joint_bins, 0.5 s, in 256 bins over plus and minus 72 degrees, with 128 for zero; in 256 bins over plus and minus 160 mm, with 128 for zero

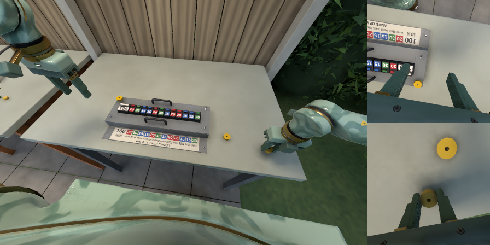R joints 88 68 -102 126 -132 90 37, 371 -291 33, 1 1 -100, -5 -100 -1, 27. L joints 124 81 -105 115 141 -122 73, 389 406 211, -1 0 -100, 7 100 0, 66. Torso joints 327. Base. Head 9 56. Camera 140 11 491, 55 9 -83, 15 -99 0

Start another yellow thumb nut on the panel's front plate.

150 116 135 133 142 149 110 39 128 128 128 128 128 128 128 153 128 128 128 128 128 128
